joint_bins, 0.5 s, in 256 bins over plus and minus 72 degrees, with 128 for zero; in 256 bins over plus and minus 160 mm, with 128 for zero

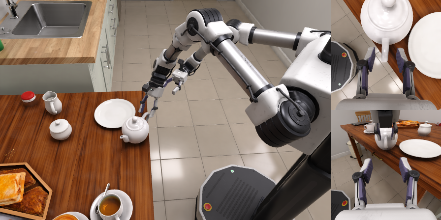R joints 87 -7 57 87 -86 30, 599 36 844, -12 99 -8, 99 13 0, 55. L joints 113 -19 83 147 49 140, 576 226 841, -8 57 -82, 99 13 0, 44. Torso joints 657. Camera 77 753 1610, 41 -56 -72, -77 -63 4

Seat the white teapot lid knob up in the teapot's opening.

128 128 128 128 128 128 147 119 129 122 123 127 133 117 128
